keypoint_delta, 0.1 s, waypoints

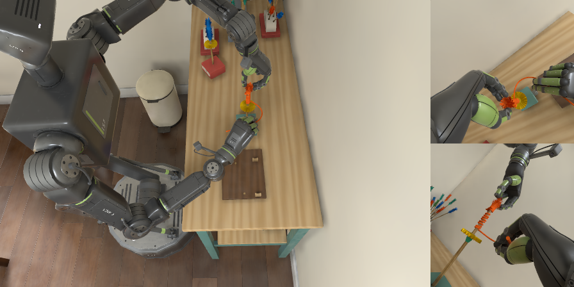R 59 881 570, 58 44 68, 29 -90 34, 0, tips 15 43 124, 23 49 125, 6 48 125, -10 43 56, -22 42 51. L 54 775 645, -35 94 -1, -94 -35 -1, 20, tips 16 -30 124, 23 -65 125, 6 -65 125, -10 -43 56, -22 -42 51. Base. Camera 1056, -7 87 48, 100 8 0

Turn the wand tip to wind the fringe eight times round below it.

R500500499498499501498499501t502515494i498492497m499493496r500500500l500500500 L500492500478492499522508501t499512501i500489501m500489500r500501504l500501503 B500499500
